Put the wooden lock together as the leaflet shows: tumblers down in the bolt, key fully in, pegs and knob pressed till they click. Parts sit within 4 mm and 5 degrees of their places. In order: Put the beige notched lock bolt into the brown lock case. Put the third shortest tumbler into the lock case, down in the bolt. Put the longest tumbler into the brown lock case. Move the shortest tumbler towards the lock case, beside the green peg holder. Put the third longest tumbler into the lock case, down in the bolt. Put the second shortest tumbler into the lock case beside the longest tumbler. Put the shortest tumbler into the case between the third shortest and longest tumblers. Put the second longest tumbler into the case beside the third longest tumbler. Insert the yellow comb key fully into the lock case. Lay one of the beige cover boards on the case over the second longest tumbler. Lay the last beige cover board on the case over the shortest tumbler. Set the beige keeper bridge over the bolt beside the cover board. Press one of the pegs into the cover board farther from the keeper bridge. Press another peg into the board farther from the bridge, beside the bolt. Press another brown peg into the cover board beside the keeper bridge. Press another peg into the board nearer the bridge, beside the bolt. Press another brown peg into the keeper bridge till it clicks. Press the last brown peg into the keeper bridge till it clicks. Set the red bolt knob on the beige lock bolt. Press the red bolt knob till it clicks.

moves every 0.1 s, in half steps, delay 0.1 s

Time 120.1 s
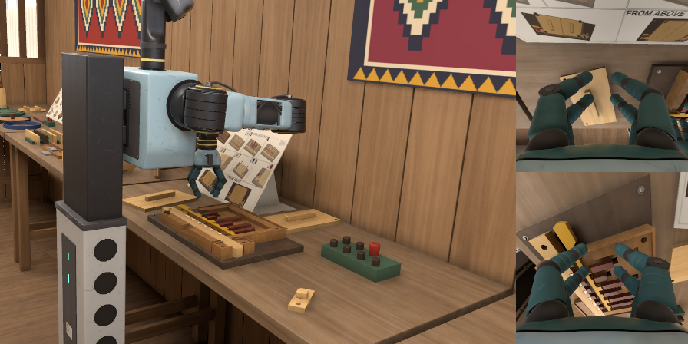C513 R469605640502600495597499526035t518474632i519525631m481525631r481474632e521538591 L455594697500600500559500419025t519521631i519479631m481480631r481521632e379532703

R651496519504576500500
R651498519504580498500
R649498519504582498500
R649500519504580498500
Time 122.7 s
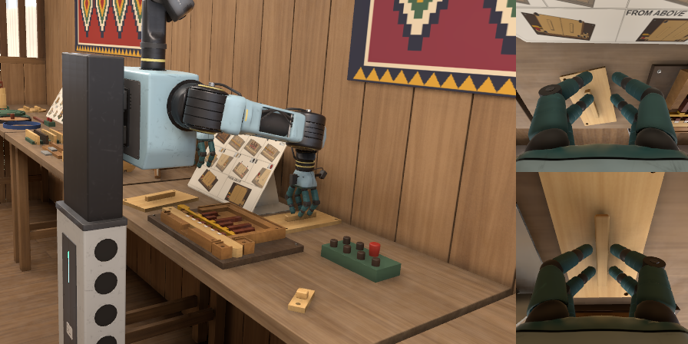C513 R541619650500600499560499420025t518479631i519520630m481519630r481481630e531545576 L455594697500600500559500419025t519521631i519479631m481480631r481521632e379532703

R500502498
hold
hold
hold
R498500496t500512500i500488500m500488500r500511500 L490510505500496500500t500502500i500498500m500498501r500502500
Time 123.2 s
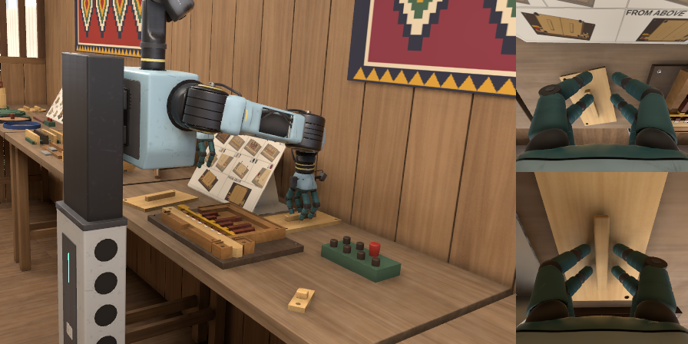C513 R541621650500600500560499420030t518477631i519523631m481522631r481478631e531546576 L455594697500600500559500419025t519521631i519479631m481480631r481521632e379532703

L477522516500492500500
Rt500504500i500496500m500496500r500504500 L459544535500484500500
R500500498t500508496i500488495m500488495r500512495 L444560548500474500500
Rt500517491i500474486m500474486r500525487 L436570556502470500500m500499500
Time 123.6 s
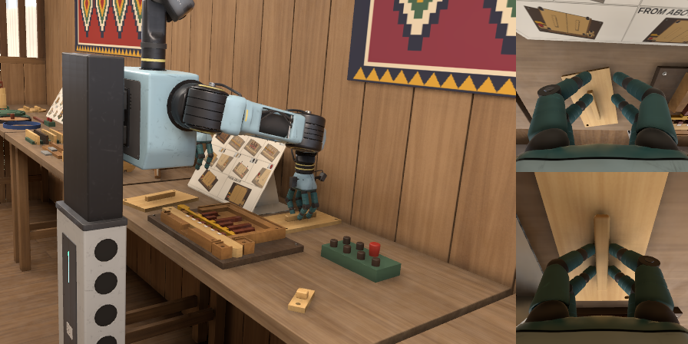C513 R541621650500600500560500420015t518485632i519516632m481516632r481484631e531546576 L452597700500600500562500422028t519522631i519478631m481478631r481522632e376532702

Rt500525486i500464477m500464477r500536477 L436568556502470500500
Rt500527484i500460471m500460471r500540472 L449554542502478500500
Rt500527483i500459470m500460470r500540471 L464536529502486500500
Rm500459470 L479520515
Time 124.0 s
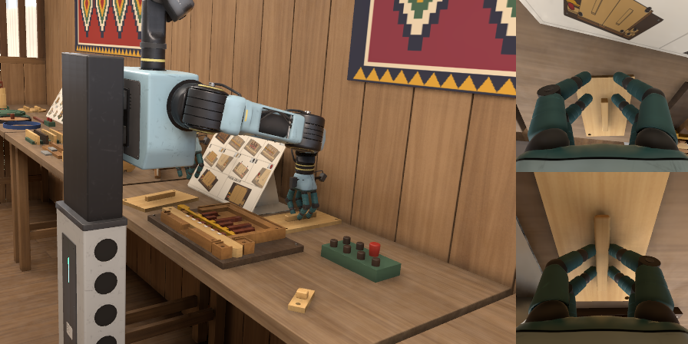C513 R541621650500600500560499420011t518487630i519514630m481514630r481487630e531546576 L442609709500600500574500433029t519523631i519478631m481478631r481523632e369534699

R498494496t500527484
R498478496i500459469
R496458494
R489438487
